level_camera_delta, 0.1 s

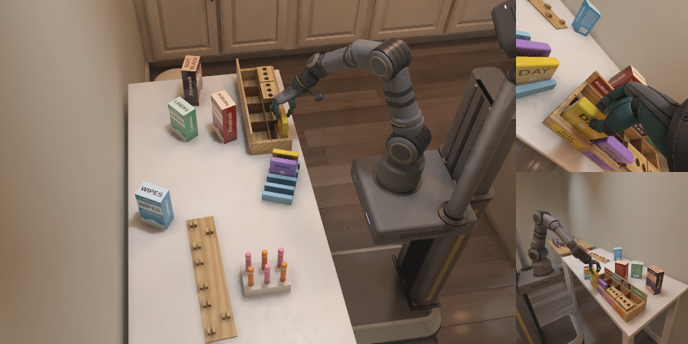R 91 1249 1314, -2 100 -1, -99 -2 -13, 16, tips 12 24 104, 18 52 105, 3 52 105. Base. Camera 1373, 0 76 65, 100 -1 0

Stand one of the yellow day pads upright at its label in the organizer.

R501507500500500500485t501510497i500494498m500497499 B500500500
